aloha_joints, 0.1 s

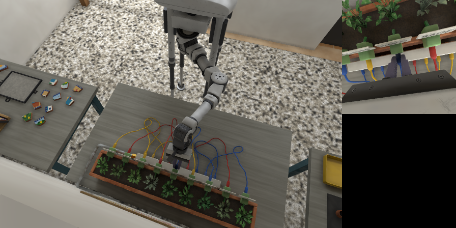R joints -48 97 82 66 96 77 -19, 945 168 136, 42 2 -91, 1 -100 -2, 12. Torso joints 602. Base. Camera 1179 252 1169, -42 -18 -89, -33 94 -3
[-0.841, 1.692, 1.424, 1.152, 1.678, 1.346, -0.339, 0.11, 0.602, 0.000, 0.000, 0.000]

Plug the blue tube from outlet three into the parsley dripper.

[-0.845, 1.691, 1.424, 1.157, 1.679, 1.344, -0.342, 0.24, 0.602, 0.000, 0.000, 0.000]
